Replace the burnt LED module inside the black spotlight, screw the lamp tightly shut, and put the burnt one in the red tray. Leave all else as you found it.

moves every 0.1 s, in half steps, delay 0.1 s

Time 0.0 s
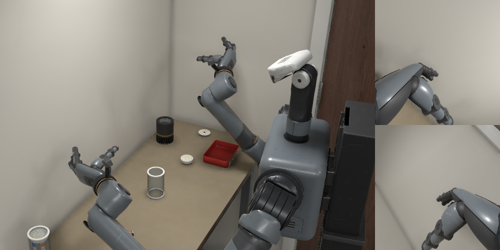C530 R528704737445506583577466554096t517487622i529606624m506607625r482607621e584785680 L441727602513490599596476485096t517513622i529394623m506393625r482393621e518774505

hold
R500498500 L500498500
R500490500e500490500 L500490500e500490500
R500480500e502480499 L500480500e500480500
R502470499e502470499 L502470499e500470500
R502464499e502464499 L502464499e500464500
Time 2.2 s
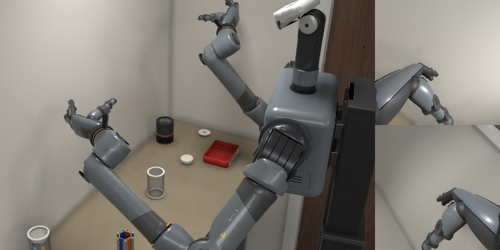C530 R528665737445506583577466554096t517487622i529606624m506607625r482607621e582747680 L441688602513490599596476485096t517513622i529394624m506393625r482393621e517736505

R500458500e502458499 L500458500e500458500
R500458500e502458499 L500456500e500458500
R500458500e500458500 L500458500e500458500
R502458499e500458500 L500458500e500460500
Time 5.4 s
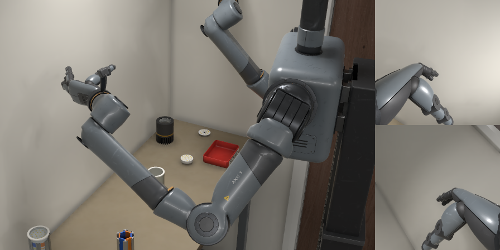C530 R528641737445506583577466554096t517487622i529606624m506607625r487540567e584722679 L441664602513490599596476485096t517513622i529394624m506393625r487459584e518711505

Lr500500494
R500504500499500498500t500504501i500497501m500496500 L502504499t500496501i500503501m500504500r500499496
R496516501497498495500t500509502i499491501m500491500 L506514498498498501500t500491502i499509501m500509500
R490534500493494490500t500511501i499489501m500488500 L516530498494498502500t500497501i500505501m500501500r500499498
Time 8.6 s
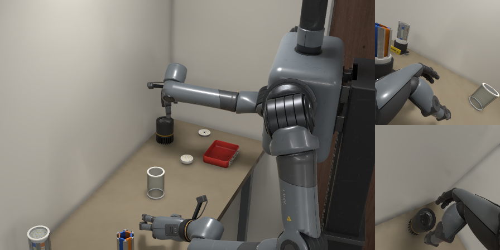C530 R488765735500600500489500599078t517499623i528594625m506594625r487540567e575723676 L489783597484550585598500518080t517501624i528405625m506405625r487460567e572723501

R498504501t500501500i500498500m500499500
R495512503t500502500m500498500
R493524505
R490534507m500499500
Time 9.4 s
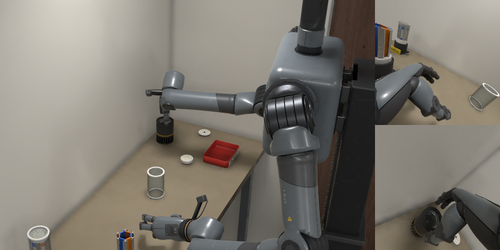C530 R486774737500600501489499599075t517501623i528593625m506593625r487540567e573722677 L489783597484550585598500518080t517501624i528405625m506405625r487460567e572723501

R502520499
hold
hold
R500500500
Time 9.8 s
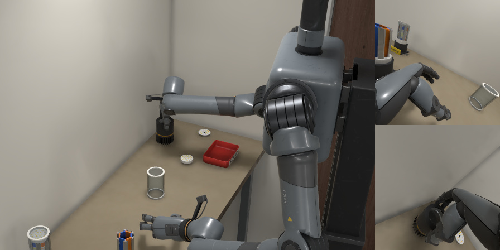C530 R486778737500600501489499599075t517501623i528593625m506593625r487540567e573722676 L489783597484550585598500518080t517501624i528405625m506405625r487460567e572723501

hold
R500500500e501496509
Re511486529
R497498500497498500500e516476547
Re516468555
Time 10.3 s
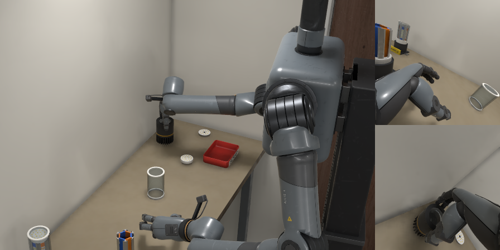C530 R486778737500600501489499599075t517501623i528593625m506593625r487540567e574721679 L489783597484550585598500518080t517501624i528405625m506405625r487460567e572723501

R499498498e514464554
Re510460552
R499500498e506458550
R498500497e502456548
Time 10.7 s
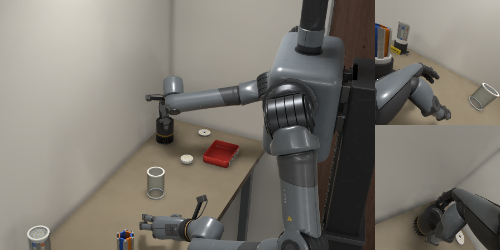C530 R486778737500600500488500599075t517501623i528592625m506593625r487540567e577714690 L489783597484550585598500518080t517501624i528405625m506405625r487460567e572723501

Re499454544
Re494450541
Re489448537
R500500497e487448534
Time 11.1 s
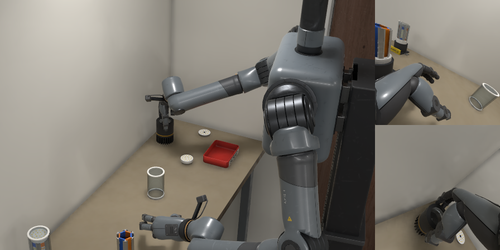C530 R486778737500600500488500599075t517501623i528592625m506593625r487540567e576704700 L489783597484550585598500518080t517501624i528405625m506405625r487460567e572723501

Re485450530
Re480450527
Re479450522
Re477452519
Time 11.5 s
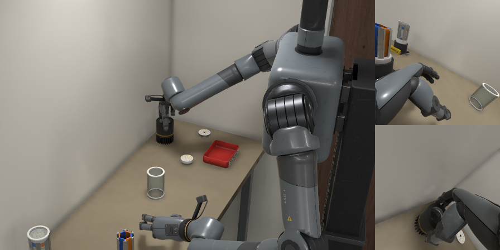C530 R486778736500600500488499599075t517501623i528592625m506593625r487540567e573693706 L489783597484550585598500518080t517501624i528405625m506405625r487460567e572723501

R500500497e476454514
R500500497499500498500e474454511
Re471456508
Re472458505
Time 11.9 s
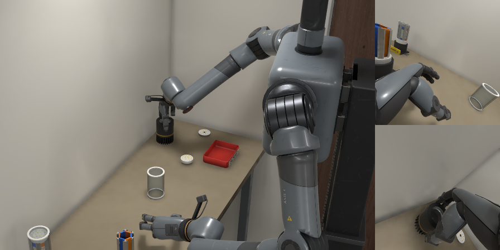C530 R486778737500600500488499599075t517501623i528593625m506593625r487540567e568683709 L489783597484550585598500518080t517501624i528405625m506405625r487460567e572723501

R502500499t500504500i500498500e475460503
Rt500510500i499492500e481474501
R500500500498498501500t500506501i500499500
Rt500508501i500496501m500495500r500500499
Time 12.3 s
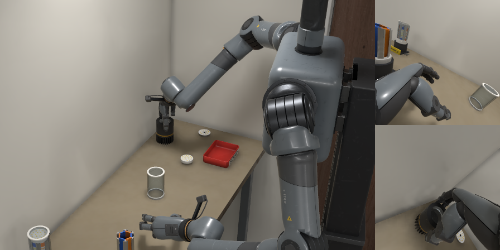C530 R486778737500600501488499599071t517505623i528592625m506593625r487540567e563675710 L489783597484550585598500518080t517501624i528405625m506405625r487460567e572722501

R500500497500496500500t501518499i499491501m500489499r500500497
Rt502531495i499483500m500483498
R500500497500496500500t502533493i499481499m500482497r500500497
Rt502535491i498477498m500478496r500500497
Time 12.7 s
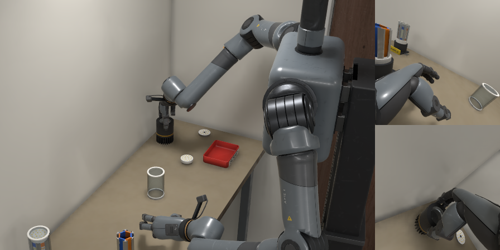C530 R486778737499600500486500599060t517513624i527590625m506590624r487540565e563675710 L489783597484550585598500518080t517501624i528405625m506405625r487460567e572723501

R502500499499496498500r500500497
R502500499t503535491r500500497
R502498499500496500500r500500497
R502486499
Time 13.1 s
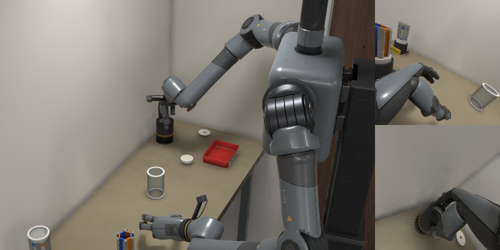C530 R486778737500600500483500599059t516513624i527589625m506589624r487540561e563675711 L489783597484550585598500518080t517501624i528405625m506405625r487460567e572723501

R502470496r500501497
R497450475
R496436446500498500500
R497438419500496500500r500501499
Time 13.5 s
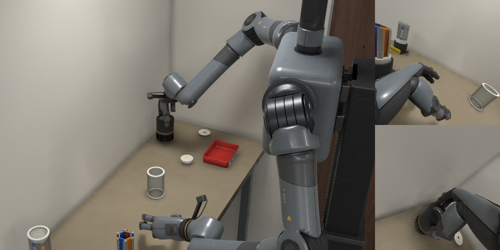C530 R486773735500600500482500598059t516513624i527588625m506588624r487541558e565671712 L489783598484550585598500518080t517501624i528405625m506405625r487460567e572723501

R498444406500496500500e501474504
R499450398500496500500e491478501
R497452399500496500500e486488498
R497454399499496498500e482492495
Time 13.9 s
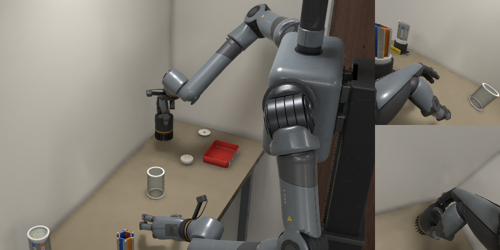C530 R485762716499600500479500598059t516513624i527588625m506588624r487542557e566666713 L489783597484550585598500518080t517501624i528405625m506405625r487460567e572723501

R496452397499496498500t505536490r500501499e475494493
R498454396500496500500e471498491
R498454396500494500500
R498462396
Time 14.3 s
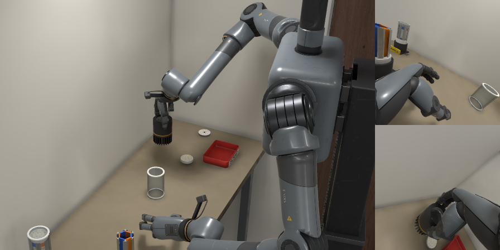C530 R485753694499600500477500597059t517513624i527588625m506588624r486543556e562665712 L489783597484550585598500518080t517501624i528405625m506405625r487460567e572723501

R498474394499496498500
R499486391499496498500e445524470
R499494391500496500500e440526464
R498498389500496500500e437530456
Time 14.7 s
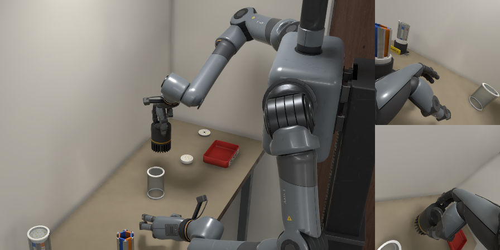C530 R485747671500600500473500596059t517513624i527588625m506588624r486543556e553668708 L489783597484550585598500518080t517501624i528405625m506405625r487460567e572723501

R498498389500496500500e438532450
R499496391499494498500e438528443
R499496391
R497498392500496500500
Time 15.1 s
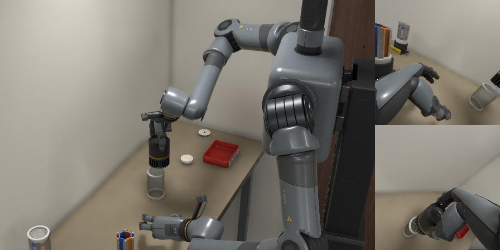C530 R484747647500600500470500595059t517513624i527588625m506588624r486543556e539675697 L489783597484550585598500518080t517501624i528405625m506405625r487460567e572723501

R499498391500496500500
R499502391500494500500e452526421
R499514398e459522421
R501548431498496501500e479530439
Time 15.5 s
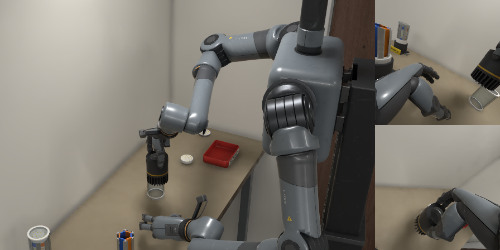C530 R483748624500600500467500594059t517513624i527588625m506588624r486543556e528682681 L489783597484550585598500518080t517501624i528405625m506405625r487460567e572723501

R501582470498496501500e498536462
R501602494497496500500e507538475
R501598504498496501500e513542481
R503576505500496500500e516540484
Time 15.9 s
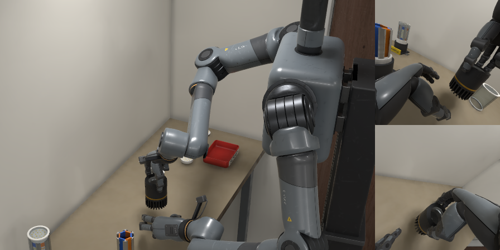C530 R483763614500600500464500593059t517512624i527588625m506588625r486543556e526689670 L489783597484550585598500518080t517501624i528405625m506405625r487460567e572723501

R503548500e512526489
R500520500e504510495
Re500502500
hold
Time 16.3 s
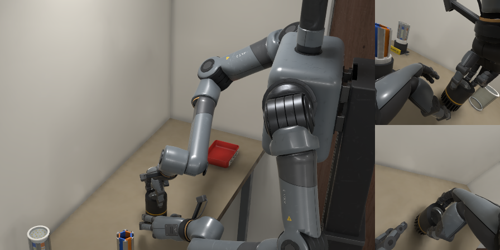C530 R483775614500600500463500593059t517513624i527588625m506588624r486543556e528695668 L489783597484550585598500518080t517501624i528405625m506405625r487460567e572723501

hold
hold
hold
hold
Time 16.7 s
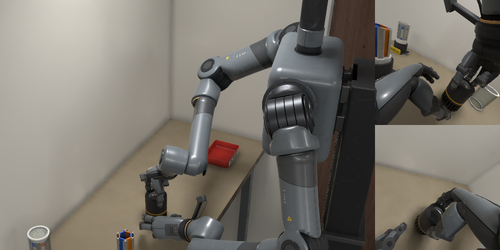C530 R483775615500600500463500593059t517513624i527588625m506588624r486543556e528695668 L489783597484550585598500518080t517501624i528405625m506405625r487460567e572723501

hold
R501504502 L499508513
R501510502 L497518527t500492501i500504501m500504500r500500499
R502512499 L495524538t500499500i500502500m500502500r500500501
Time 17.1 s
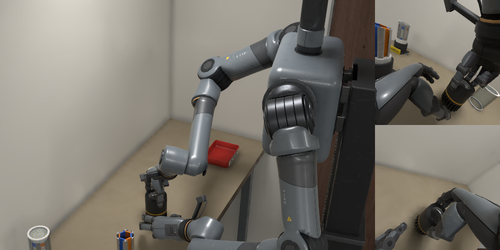C530 R483776615500600500463500593059t517513624i527588625m506588625r486543556e528695668 L489784598484550585598500518080t517501624i528405625m506405625r487460567e571723502

R502508499 L495528545t500492501i500504501m500504500r500500499
R502506499 L495524545t501483500i499508500m500508499r500500497
L494516543t500499500i500499500m500501500r500500499
R500502500 L494510536t500507499i500497499m500497500r500500501
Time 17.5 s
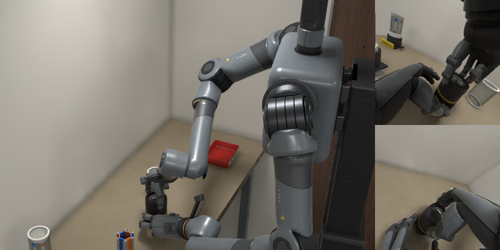C530 R483778614500600500463500593059t517512623i527588625m506588624r486543556e529696667 L487789607484550585598500518066t517493625i527410626m506410625r487460566e568727510

L495508528
R500502500t503537491i499480498 L496506515i500498499
hold
L500500500
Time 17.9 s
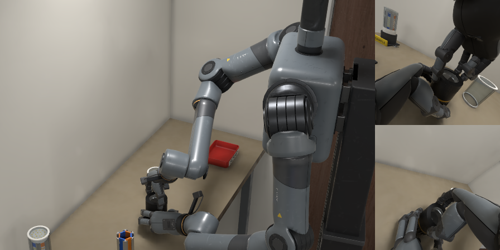C530 R483778614500600500463500593059t517512623i527588625m506588624r486543556e529696667 L486791613484550585598500518075t517499624i528406625m506407625r487460567e567729516

Li500501500
hold
R500502500500500500500 L500504500
L499508498
L499510498
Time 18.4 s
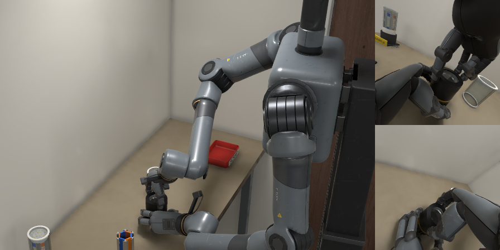C530 R483778614500600500463500593059t517512624i527587625m506588624r486543556e529696667 L486791613484550585598500518076t517500624i528407624m506407625r487460567e567729516

L500508500
L500508500
L500510500e487500499
L500510500e486500498
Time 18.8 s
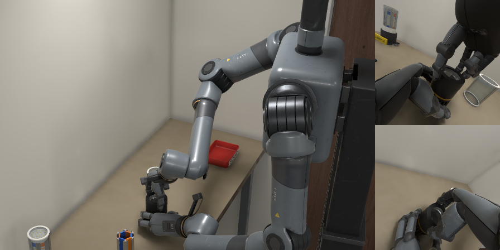C530 R483778614500600500463500593059t517512624i527588625m506588624r486543556e529696667 L486793613484550585598500518076t517500624i528407624m506407625r487460567e566729516

L500508500
hold
R500498500 L500500500
hold
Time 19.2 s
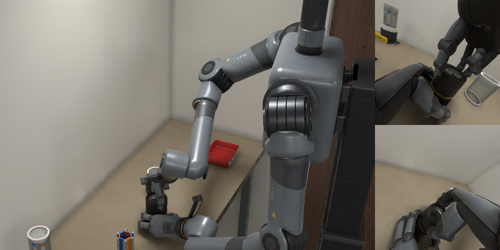C530 R483778614500600500463500593059t517512623i527588625m506588624r486543556e529696667 L486794613484550585598501518076t517500624i528407624m506407624r487460567e564729516

hold
hold
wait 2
L493498505t500499500i500504500m500502500
L491496509499500498500t500493500i499509500m500508500
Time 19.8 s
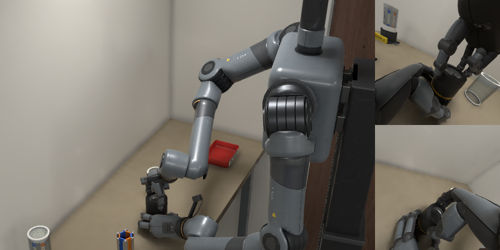C530 R483778614500600500463500593059t517512624i527588625m506588624r486543556e529696667 L486794613484550585598500518076t517500624i528407624m506407624r487460567e564729516

L493496507t500489500i499513500m500512500
Lt500489500i499506500m500512500
L500500500t500501500i500501500m500500499
Lt501487500i499507500m500505499r500500499
Lt502471497i499515499m500512497r500500497
Lt502460493i498520498m500518496
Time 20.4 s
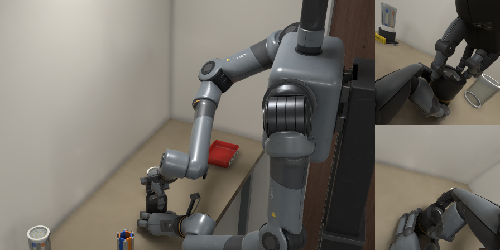C530 R483778614500600500463500593059t516512623i527587625m506588624r486543556e529696667 L485794614484550585598500518064t517495624i527414624m506414624r487460566e564730517

Lt502462493r500500497
R500498500 Lt503461492i498522497m500520496r500500497
R500498500500498500500t504534493i499482499m500482497 Lr500500497
R500498500500486500500t503530494i499484499m500484497 Lr500500497
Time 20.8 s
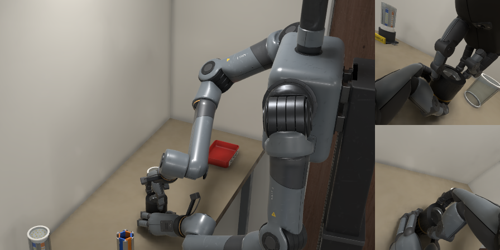C530 R483778614500600500463500593059t517512623i527587625m506588624r486543556e529696667 L485794614484550585598500518061t517492624i527415624m506415624r487460563e564730517

R500498500500474500500t503527495i499485499m500485498
R500498500500460500500t501526496i499486500m500487498 Lr500499497
R500498500500448500500t499525496i499486499e495468531
R500498500498434501500t498528495i499486499
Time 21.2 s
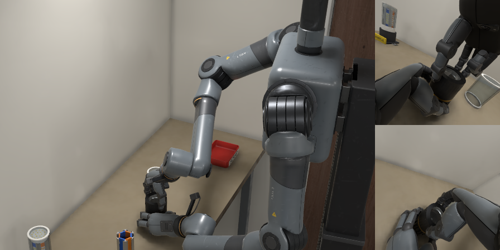C530 R483778614500600500447500585059t520511624i527588625m506587624r486543556e528694670 L485794614484550585598500519060t518492624i527415624m506415624r487459560e564730517

R499496498498422501500t499532494i499484499m500485498e497452544 Lr500499498
R499496498500410503500t501536492i499482499m500483497e497442548
R500496500498402504500t503537492i499482499m500482497
R500496500497400502500i499482499e506436547
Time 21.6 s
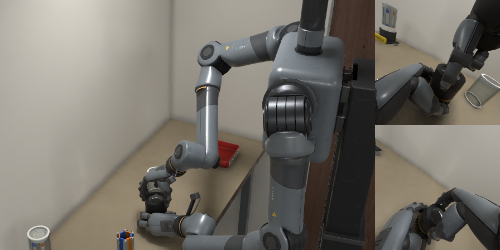C530 R483778614500600501410500544059t515511624i527587625m506587624r486543556e528684679 L485794614484550585598500519060t517492624i527415624m506415624r487458557e564730517

R497494500498398501500i499482499
R496494498498398501500t505536492i499483499e506448530
R496494498497398502500t505535493i499484499m500483497
R498494497497398502500
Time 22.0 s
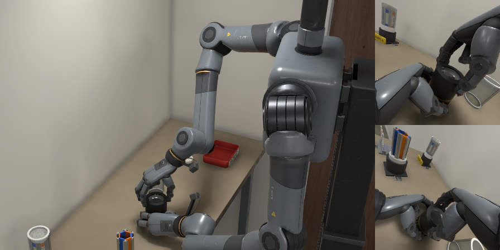C530 R484778615500600501404501470059t515511624i527586625m506587624r486543556e529672687 L485794614484550585598500519060t517492624i527415624m506415624r487458557e564730517

R496494498497398502500t505534493i499485499m500484497
R495494496497400502500
R497494495497400502500
R498492494496398501500e487530475
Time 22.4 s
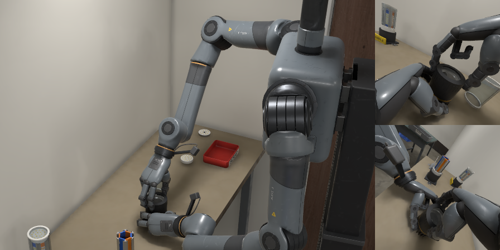C530 R484778615500600502451501413059t517510624i527586625m506586625r486543556e530669689 L485794614484550585598500519060t516492624i527415624m506415624r487458557e564730517

R497492492496398501500e480532461
R499494491494400499500e469526441
R499494491494400499500t503533493i499485499m499486497e459520424
R500494490494400499500
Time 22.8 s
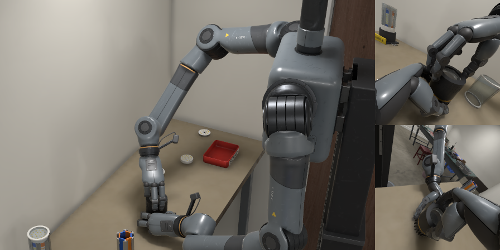C530 R483779616500600502524502403059t517510624i527586625m506586625r486543556e525674681 L485794614484550585598500518060t516492624i527415624m506415624r487458557e564730517

R502494489494400499500
R503494490497398500500
R503494490497398500500
R505496489496398498500
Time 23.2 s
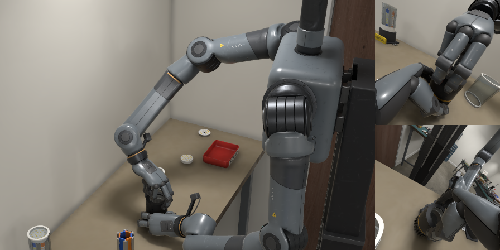C530 R483778616499600501584502446059t517510624i527586625m506586625r486543556e518677663 L485794614484550585598500518060t517493624i527416624m506416624r487458557e564730517

R505496489498400497500
R506496491498400497500e498510435
R504496492499402498500
R505498494499420498500e497494468
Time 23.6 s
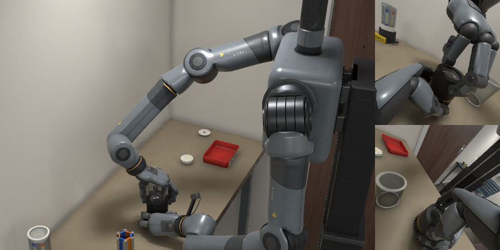C530 R483778615499600500598501519059t518510624i527586625m506586625r486543556e516679647 L485794614485550585598499518060t517493624i527416624m506416624r487458557e564730517

R505498494499440498500e496494481
R504498495499468498500e496494488
R504498495
hold
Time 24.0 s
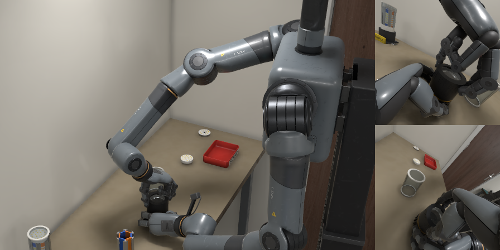C530 R483778615499600500580501560059t518511624i527586625m506586625r486543556e515677642 L485794614485550585598500518060t517493624i527416624m506416624r487458557e564730517

R504498495499500498500 Lm500518497r500499500
Rt501533493i500485499
R504500495t500525496i500489499m500489498
R500500497500504497500t500509500i500496500m500496500
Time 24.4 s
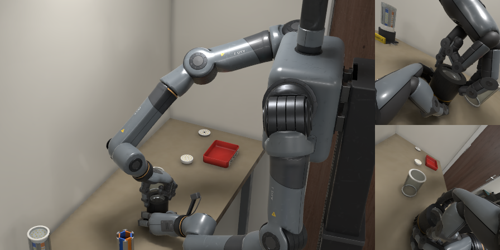C530 R483778615499600500579501561059t518511624i527586625m506586625r486543556e515677642 L485794614485550585598500518060t517493624i527416624m506416624r486457556e564730517

R497500500t500499500i500501500m500501500
R497500500499508498500t501499500i500501500m500501500
R496500498499516498500t501499500i500502500m500502500
R499500498500534500500t501498500i500502500m500502500
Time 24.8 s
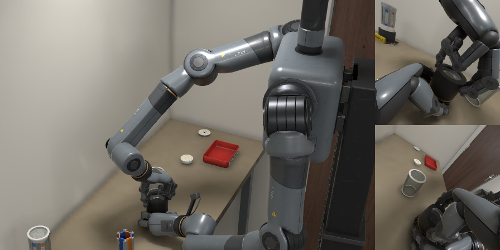C530 R482778616500600500581500559063t517508624i527588625m506588625r486543556e515678642 L485794614484550585598500518060t517493624i527416624m506416624r486457556e564730517

R500500497500554500500t501494500i501506501m500505500r500499502
R499500498502578499500t500492500i501506500r500499505
R497500500502598499500t499495500i500503500m500502500r500497507
R500500500500608500500t499499500i500498500m500498500r500498507
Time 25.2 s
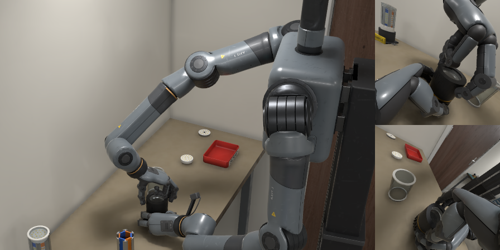C530 R482778615500600500597500524073t518504624i528594625m506593625r487542558e517682646 L485794614484550585598500518060t517493624i527416624m506416624r486457556e564730517

R500498500499608498500i500496500r500499505
R498498501499610498500r500500503
R500498500500610500500r500500502
R499498498500610500500
